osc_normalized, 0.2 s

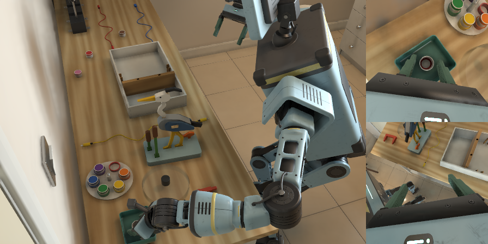R 331 -157 297, 27 58 -77, 90 -44 -2, 103. L 520 584 33, 56 -19 -81, -32 -95 0, 54. Base. Camera 255 1137 1079, 14 -70 -70, -98 -19 0

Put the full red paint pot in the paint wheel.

[0.076, -0.085, -0.017, -0.001, 0.001, -0.073, -0.15, 0.002, -0.005, 0.102, 0.000, 0.000, 0.000, 0.03, 0.000, 0.000, 0.000]
